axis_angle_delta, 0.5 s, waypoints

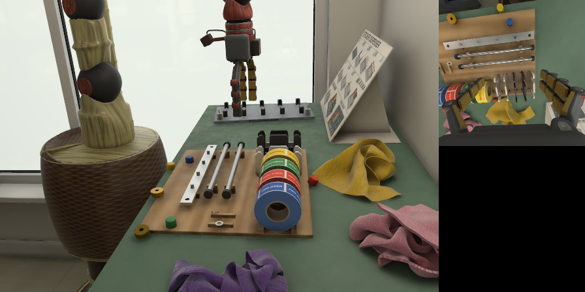R 489 -128 161, 0 0 -100, -1 100 0, 127. Camera 690 -1101 450, -25 90 -36, 97 24 -7

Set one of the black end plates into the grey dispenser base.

position: 7.8 4.2 -3.2; rotation: 0.00 -0.03 1.00 3.9; gripper: 6.2
